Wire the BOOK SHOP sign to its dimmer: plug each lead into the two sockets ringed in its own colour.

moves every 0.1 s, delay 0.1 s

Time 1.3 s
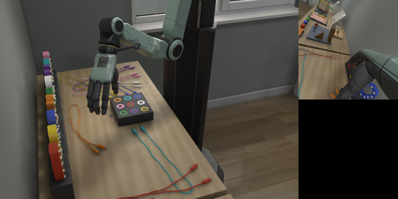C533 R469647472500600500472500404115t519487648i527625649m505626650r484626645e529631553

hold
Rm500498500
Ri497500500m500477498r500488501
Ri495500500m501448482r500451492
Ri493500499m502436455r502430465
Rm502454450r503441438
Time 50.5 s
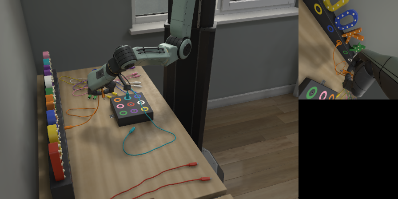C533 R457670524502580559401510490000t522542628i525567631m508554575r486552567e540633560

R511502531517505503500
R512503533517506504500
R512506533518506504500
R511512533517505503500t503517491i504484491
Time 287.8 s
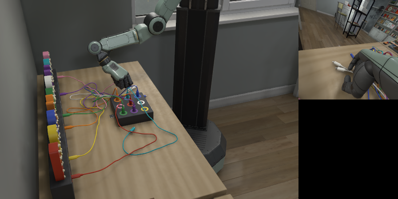C533 R472706598512598517581500441010t523536629i524577630m508552590r486548580e516629630

R500498500
R500491500e501492501
R500484500e501484501
R500482500e500480500
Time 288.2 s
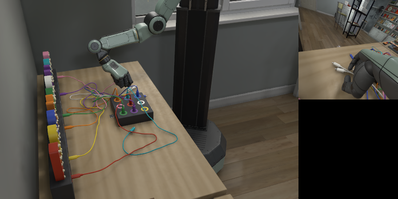C533 R472703598512598517580500441010t523536629i524577630m508552590r486548580e516628630

R501487500e500485500
R500494500e501492500
R500499500e501498501
hold
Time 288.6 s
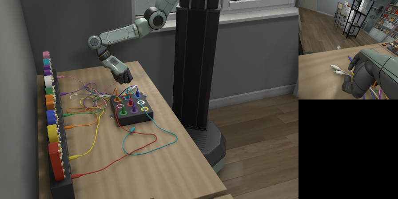C533 R472699598512598517580500440010t523536629i524577630m508552590r486548580e516621630

hold
hold
R501506501
R501512501
R500513500
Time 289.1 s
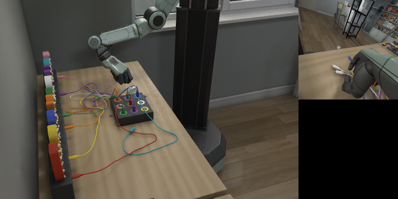C533 R472700599512598517580500440010t523536629i524577630m508552590r486548580e515621630

R500511500
R500507500
R500503500
hold
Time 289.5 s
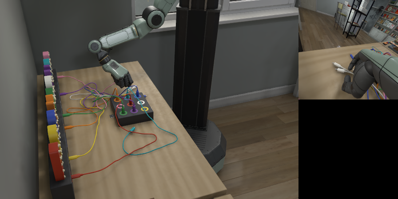C533 R472705599513598517580500440010t523536629i524577630m508552590r486548580e514620629

hold
hold
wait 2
R505502502500499500500
R510505503500497500500
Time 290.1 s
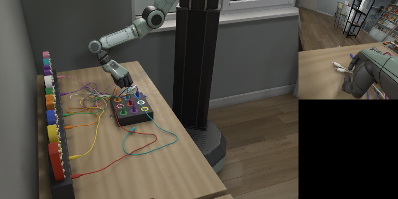C533 R472705599512598517580500441010t523536629i524577630m508552590r486548580e514620629

R514507504500495500500
R514508504500495501500
R511509504500496500500
R505509502500496500500
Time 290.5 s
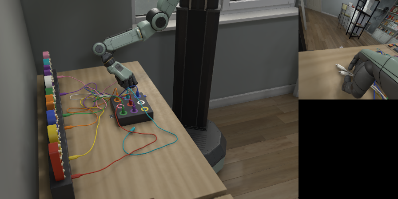C533 R478708600511598517584501446010t523536629i524577630m508552590r486548580e519623630

R501508500
R500506500
R497503502
R494501503
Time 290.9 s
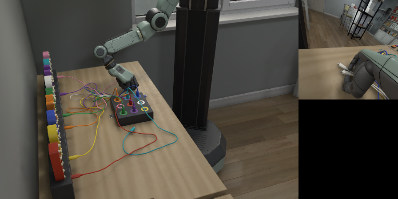C533 R479711601510598518586500448010t523536629i524577630m508552590r486548580e518623629

R493501504
R493502504
R493503504i499500501
R494503504
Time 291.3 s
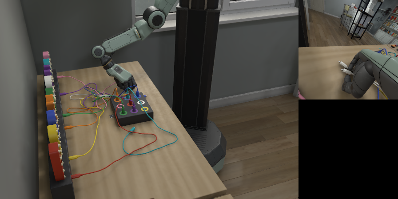C533 R476712603510598518586500448010t523536629i524577630m508552590r486548580e515621629

R496503503
R498504502
R500504500
R501504499
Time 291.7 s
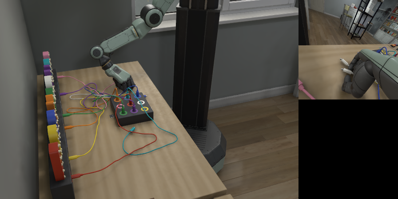C533 R474713604510598518586500448010t523536629i523577631m508552590r486548580e511618629

hold
hold
hold
hold
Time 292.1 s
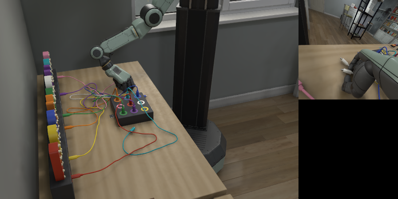C533 R474714603511598518586500448010t523536628i523577630m508552590r486548580e511618629

Rt499501500i500498500
R501503500500500500500t499504500i500495500
hold
Ri501495500
Ri500495500
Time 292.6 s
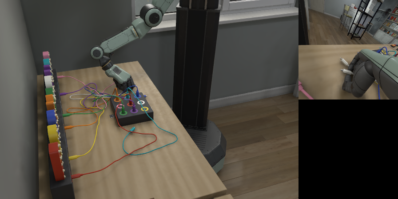C533 R474714603511598517586500448006t522539628i524574630m508552590r486548580e511618629

Rt500501500
Rt500502500i500495500
Rt500503501i500501500
Rt501502500i501497499m500500499
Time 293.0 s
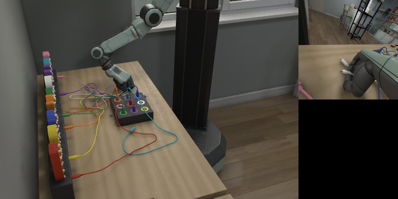C533 R474714603511598517586500448002t522540628i524571631m508552590r486548580e511618629

Rt501509496i502490495m500500497r500501497
Rt502515492i503483491m500499496r500500496
Rt502517491i503483490m500500496
Ri503483491m500500496r500500497
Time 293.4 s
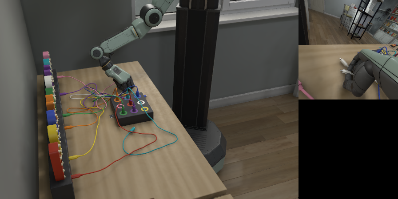C533 R474714603511598517586500448000t522542627i525569629m508552587r486549577e511618629

Rm500500496r500500497
R501501501m500500496r500500497
R501499501m500500496r500501497
R501497500t503517491m500500496r500501497
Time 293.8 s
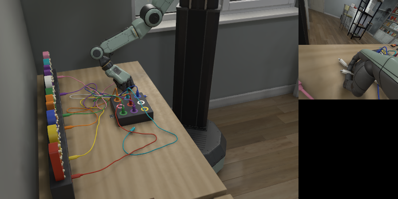C533 R474714603511598517586500448000t522543628i526568629m508552582r486548574e511618629

R500494500
R500491500t503518491i502483491m500501497r500501497
R500489500
R501488500500501501500
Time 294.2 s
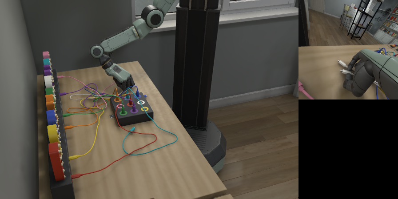C533 R474711603510598518586500448000t522543628i526568630m508553578r486550570e513620629

R500487500500503502500i504483490m500501499r500501498
R500485500499505503500
R501484500498507506500
R501484500498508508500
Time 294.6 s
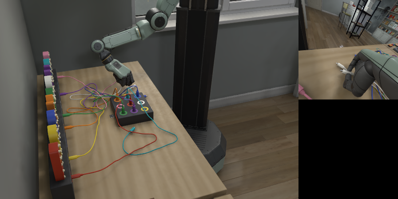C533 R474705603508598516583502445000t522543628i524568630m508554576r486551568e519624632

R501482500497508509500
R501479500496506511500
R501477499495505512500
R502473499494505512500
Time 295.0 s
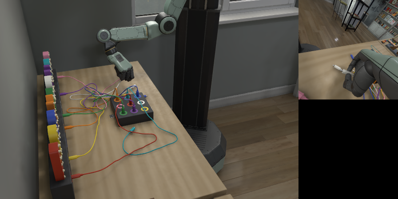C533 R474697603495599512576511436000t522543628i524568630m508554576r486551567e532631637

R502469498493506513500
R506465492493507513500
R510463484494507512500
R514468476495507512500
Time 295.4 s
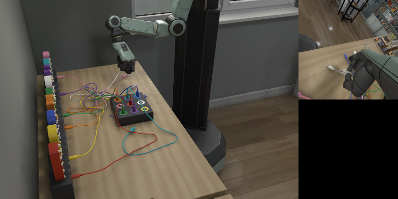C533 R474683601477597504566519428000t522543628i524568630m508554576r486551567e545636641

R517477470495508513500
R517486469494508514500
R516492472493509514500
R516495474492509514500
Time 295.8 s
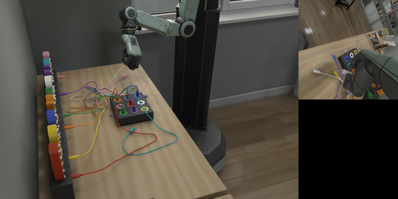C533 R480672589458591501553525419000t522543628i524568630m508554576r486551567e558639643

R515497474493509515500
R515498473493510515500
R516499472494510515500
R516500472496510514500
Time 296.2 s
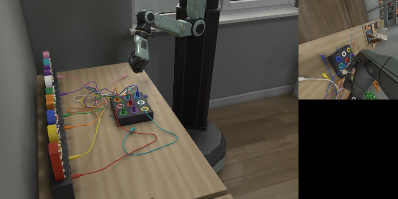C533 R486670577440580501534527410000t522543628i524568630m508554576r486551567e573639650

R516501473498510512500
R515501474499510511500
R513501475498510513500
R513501476496509514500
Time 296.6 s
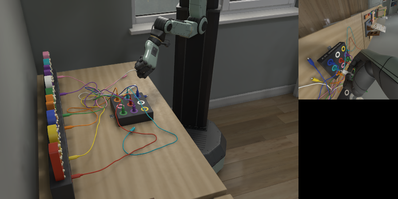C533 R492669566427567510514529405000t522543628i524568630m508554576r486551567e575639655

R514502478494508514500
R513504479493506515500
R513506479491504515500t502516492i503485491r500501500
R512509479490503515500t502514493i503486492
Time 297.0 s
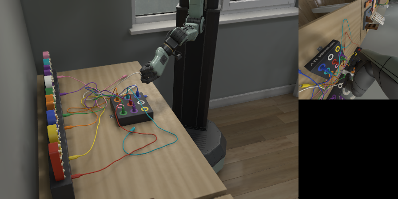C533 R497670557416551516495523403000t522543628i524568630m508554576r486551567e573639656

R510515482491503513500t502516492i503485491
R507522487493504512500t503518491i501483490
R500528493494505512500
R493530498495506511500
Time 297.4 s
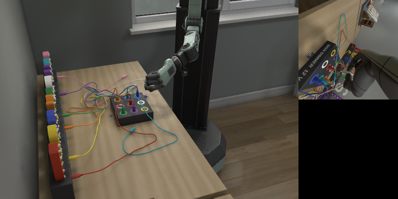C533 R501676549408535516486509401000t521543628i526568630m508554576r486552567e571639653

R487526501496505509500i502483490
R485520502497504506500
R489515503498502503500
R495510502
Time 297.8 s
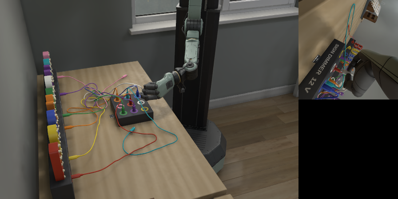C533 R496687549405522522478500403000t521543628i525568630m508554576r486552567e570639646

R499506501
R500502500
R500501500
hold
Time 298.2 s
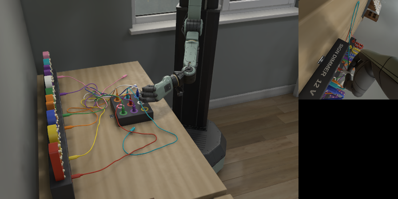C533 R495689549405522522477499403000t522543628i525568630m508554576r486552567e569639644

hold
hold
hold
R500502501498500500500
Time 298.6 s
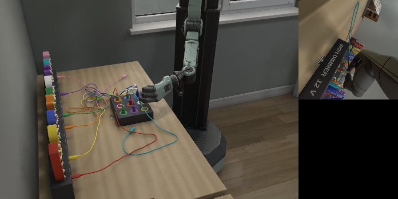C533 R495690549405522522477499403000t522543628i525568630m508554576r486552567e569639644

R500504501496500501500
R500505501496500501500
R500504500497500501500
R500503500498500500500
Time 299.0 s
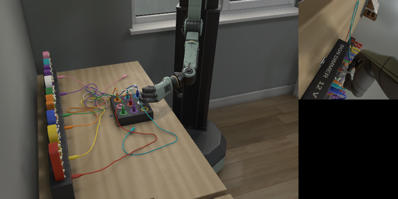C533 R495691550405522521477495403000t522543628i525568630m508554576r486552567e569639644

R500503500
R500503500
R500503500
R500504501
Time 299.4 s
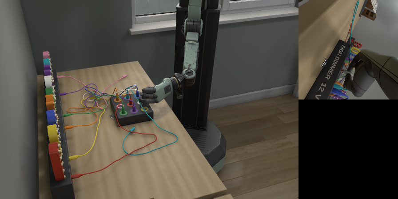C533 R495692550405522521477493403000t521543628i525568630m508554576r486552567e569639644

R500505501
R500506501
R500507501
R500507502
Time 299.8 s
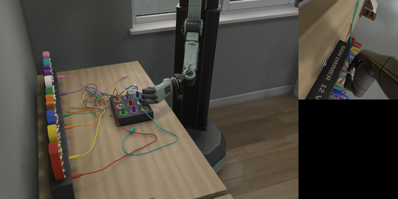C533 R495693549405522520477493403000t520543628i524568630m508554576r486552567e569639643

R500508502
hold
hold
hold
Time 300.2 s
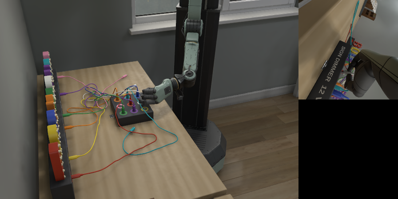C533 R495693549405522520477492403000t518543628i524568630m508554576r486552567e569639642

R500503504
R500500504
R500498503
R500497502
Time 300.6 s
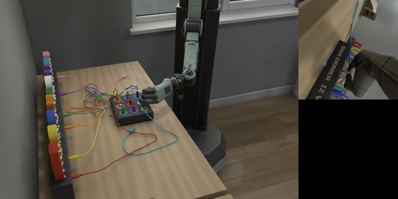C533 R495693549405523521477493403000t520543628i524568630m508554576r486552567e569639643

R502497501
R503498501
R502500501
R501502500
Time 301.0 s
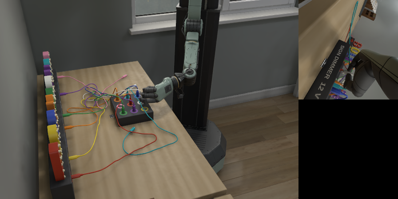C533 R495692550405523521477493403000t521543628i525568630m508554576r486552567e570639645

R500503500
R500503500
R500503500
R500505500
